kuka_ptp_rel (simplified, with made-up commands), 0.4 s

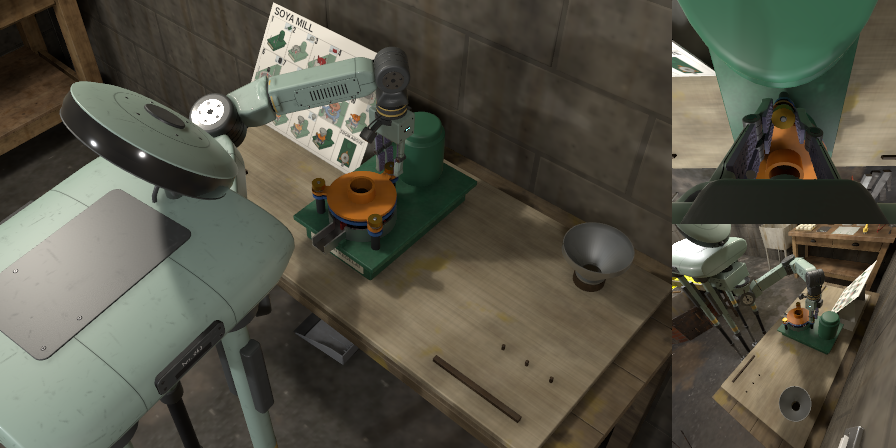R joints -52 107 75 99 71 102 137, 709 -6 180, 0 0 -100, -14 -99 0, 27. Torso joints 590. Base. Camera -312 -705 1285, 53 45 -72, 61 -79 -5

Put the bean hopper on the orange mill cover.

GRIP(42.3)
